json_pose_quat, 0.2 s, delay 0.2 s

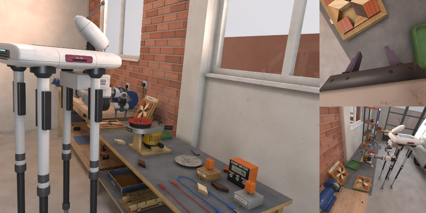R 668 323 153, 18 30 -94, 86 -52 0, 66. Base. Camera -590 -1231 646, 73 65 -19, 68 -73 9
{"arm": {"position": [0.668, 0.323, 0.153], "rotation": [0.088, -0.857, -0.484, -0.157], "gripper": 0.066}, "base": [0.000, 0.000, 0.000]}

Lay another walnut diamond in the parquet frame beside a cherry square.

{"arm": {"position": [0.679, 0.201, 0.199], "rotation": [0.068, -0.911, -0.370, -0.166]}}
